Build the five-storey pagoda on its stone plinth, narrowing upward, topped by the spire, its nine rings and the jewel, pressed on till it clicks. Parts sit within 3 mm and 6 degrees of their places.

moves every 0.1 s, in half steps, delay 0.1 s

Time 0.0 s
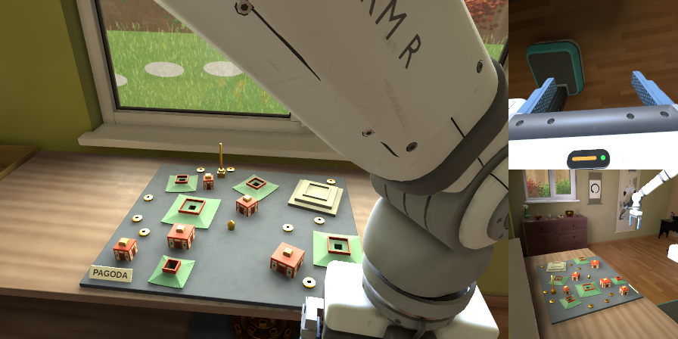C531 R529586290500600500599500484110e459474257

hold
B502500496
B505500487
B511500472
B516499455
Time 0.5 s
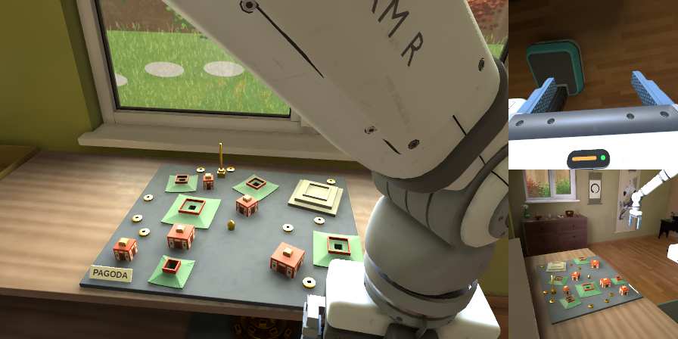C531 R530586290500600500598500483110e460474258

R501500499 B521499439
B526498424
R501500499 B530498412
R503502500 B532497401
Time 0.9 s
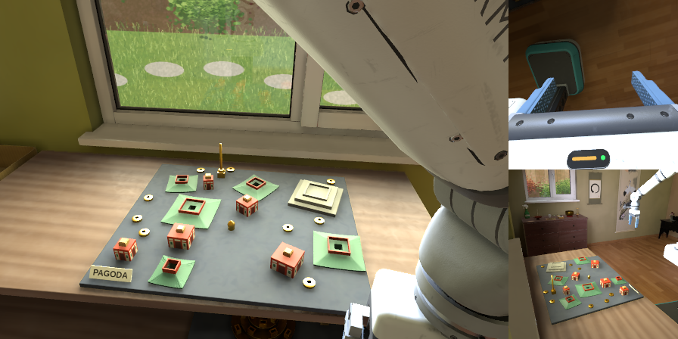C531 R539586286500600500596500471110e465474262

B533496392
B534494387
R501500499500502500500 B535492392
B531495401
